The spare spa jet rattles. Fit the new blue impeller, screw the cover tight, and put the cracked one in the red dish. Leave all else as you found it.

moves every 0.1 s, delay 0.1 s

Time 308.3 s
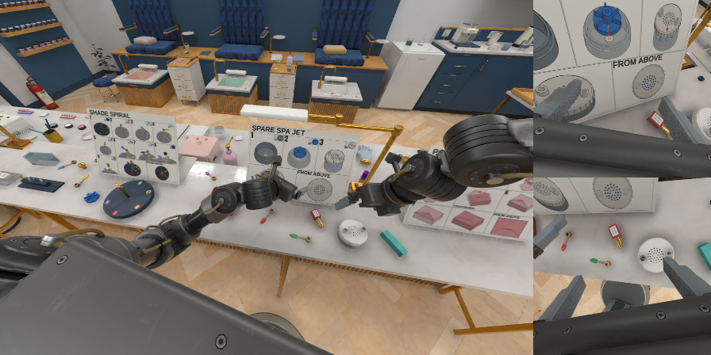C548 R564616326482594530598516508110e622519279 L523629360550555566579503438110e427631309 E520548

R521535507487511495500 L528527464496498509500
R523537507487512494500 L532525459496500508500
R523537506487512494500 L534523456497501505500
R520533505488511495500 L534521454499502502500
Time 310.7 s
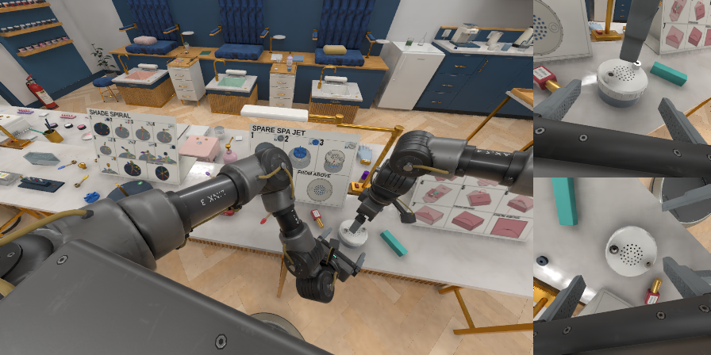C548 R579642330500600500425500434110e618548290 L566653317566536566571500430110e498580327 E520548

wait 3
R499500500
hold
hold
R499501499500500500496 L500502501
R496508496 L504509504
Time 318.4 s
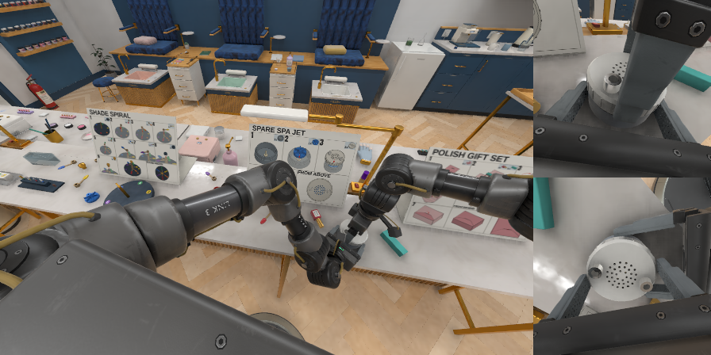C548 R576657327500600500430500429092e617563290 L576664327566535567571500430090e501585322 E520548

R500500499500499500500
R500500499500492500500
R500499499500483500500
R500499500500474500500
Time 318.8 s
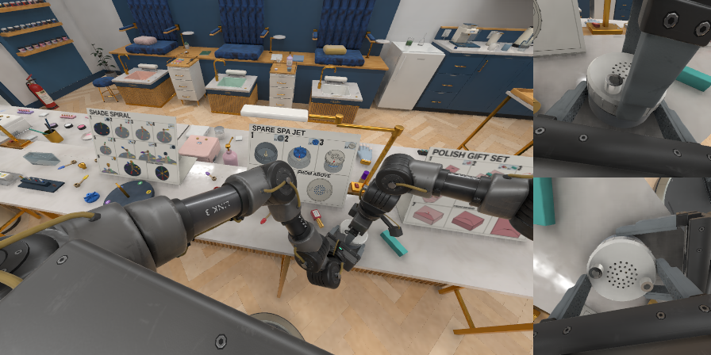C548 R576657327500600500435500424092e617563290 L576664327565535567571500430090e501586322 E520548

R499499500500465500500
R499499500500456500500e496489505
R499499499500451500500 Le501498500
R499499500500448500500
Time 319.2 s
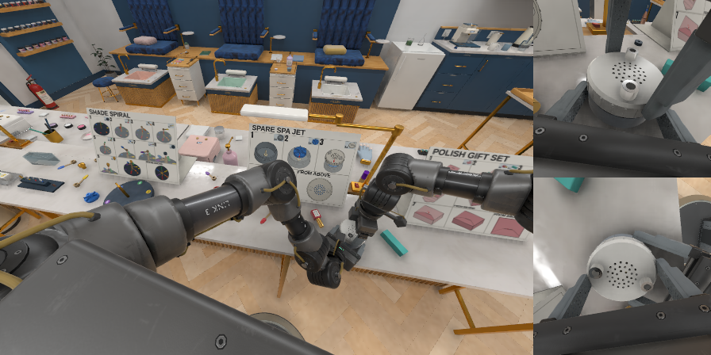C548 R576656327500600500484500401092e616559291 L576663327565535567571500430090e501585323 E520548

R499499500500448500500
R500500499500447500500
R500499499500447500500
R500499499500448500500e495487503
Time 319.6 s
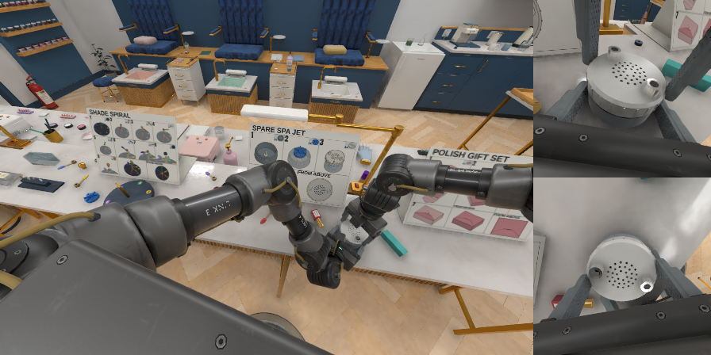C548 R576657327500600500556500417092e615556292 L576664327565535567571500430090e501585322 E520548

R499499499500448500500
R499500500500448500500
R499500500500448500500
R499500500500448500500
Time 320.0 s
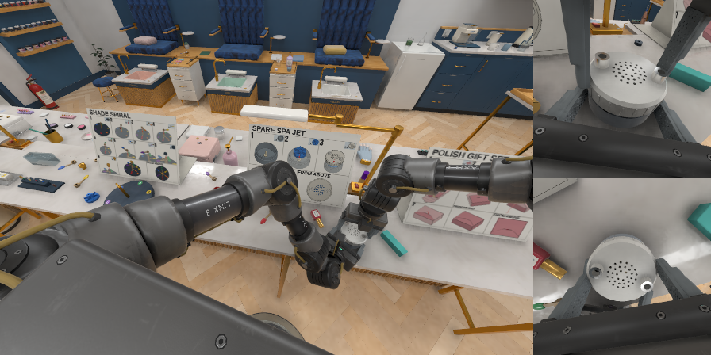C548 R576657327500600500598500478092e613551294 L576664327565535567571500430090e501585322 E520548

R499499499500448500500e498496501
R499499499500448500500
R500499500500450500500e502501499
R500499500500463500500
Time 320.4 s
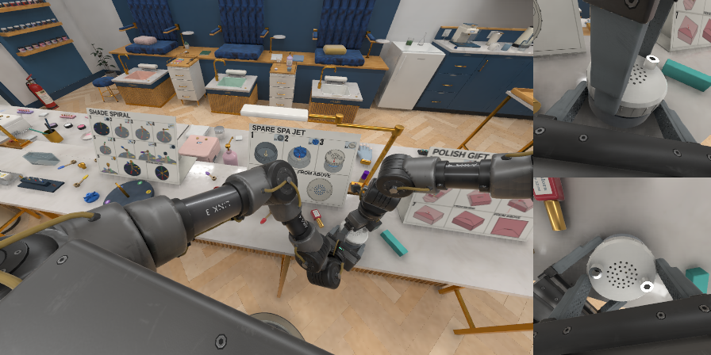C548 R576656327500600500586500551092e612548294 L576664327565535567571500430090e501585322 E520548

R499499499500477500500
R499498499500484500500
R499498499500487500500
R499498500500492501500
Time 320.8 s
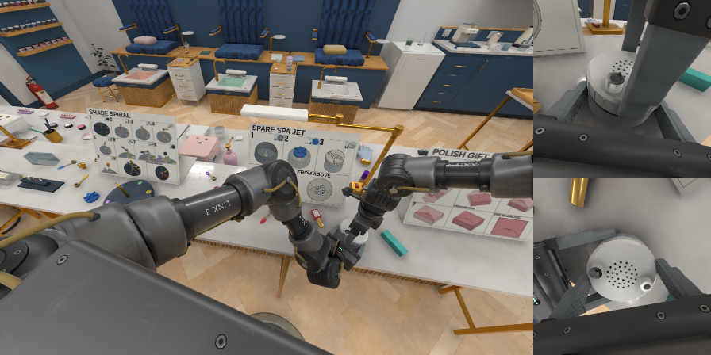C548 R576656327500600500564500577092e611548294 L576664327565535567571500430090e501585322 E520548

hold
R500499500
R500499500500500500500
hold
R500494499 L500500500500500500514
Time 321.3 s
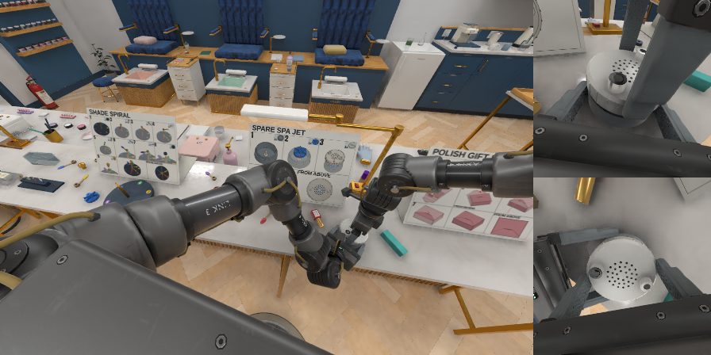C548 R576656327499600500560500580092e612547294 L576664327565535567571500430090e501585322 E520548

R500483499500500499500
R503474499
R508469497
R520472492 L498495498498500502500
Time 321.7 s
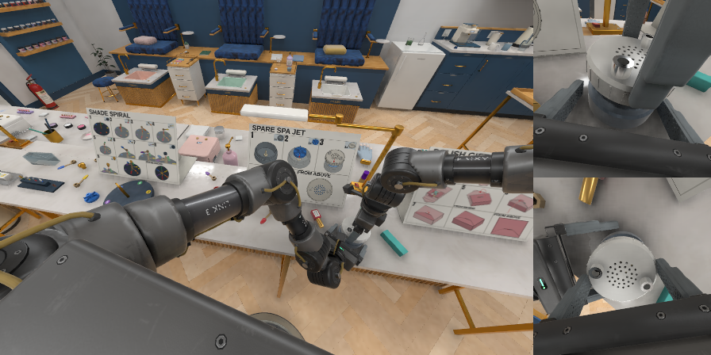C548 R577650327500600500560500580092e612543293 L576664327565536567571500430104e501585322 E520548

R536482487499499500500 L497486496494500506500
R547492484e536498471 L496478495490501510500
R551497483e537503468 L497473495488501511500
R549498483e533502468 L499475496488502512489e459530513
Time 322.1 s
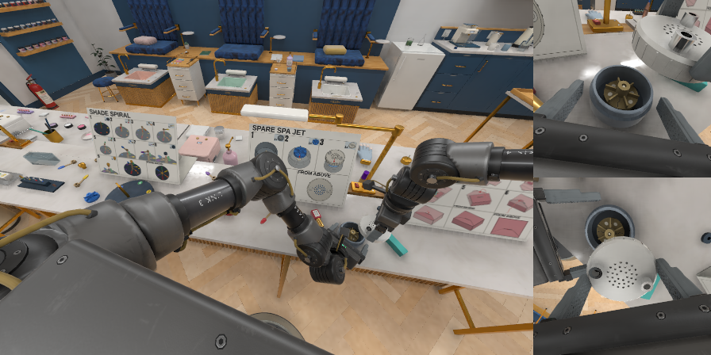C548 R590641322500600500559500581092e623537285 L575659326562546563571500430104e494585329 E520548

R546497483e531505468 L501480500488503512500e470537499
R540496485e525506471 L502486504489504512471e484535488
R530498489 L504491506489505513500
R519499494 L506494507489506513474
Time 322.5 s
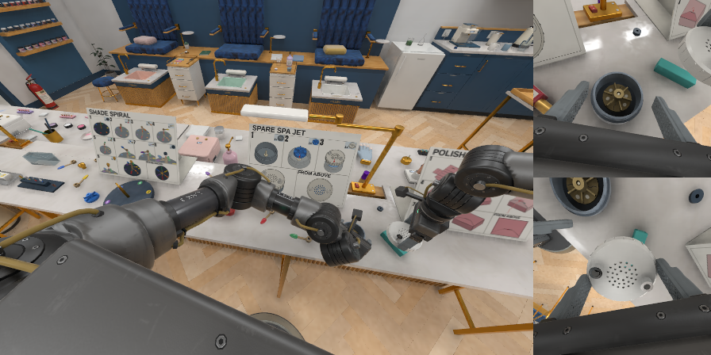C548 R609640315500600500559500581092e637539271 L575650325555566551568500427083e481599330 E520548

L506495507489505513500
R501499500 L505496506490505512485
L503497504491504510500
L502497502494503507500
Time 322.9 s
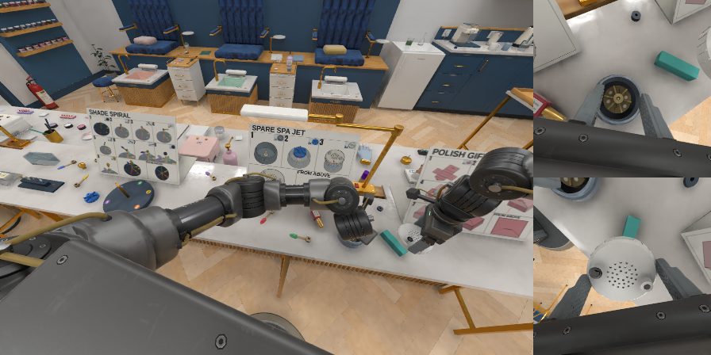C548 R614640314500600500559500581092e639539268 L577648328544583535562500421046e487600325 E520548

hold
hold
hold
hold
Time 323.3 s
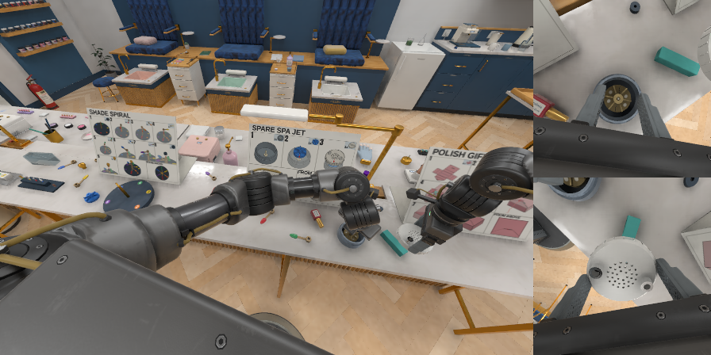C548 R614640314500600500559500581092e639539268 L578648328540587529560500420046e491596325 E520548

hold
L499509500500499500488
L498518500500499500486
L498521500
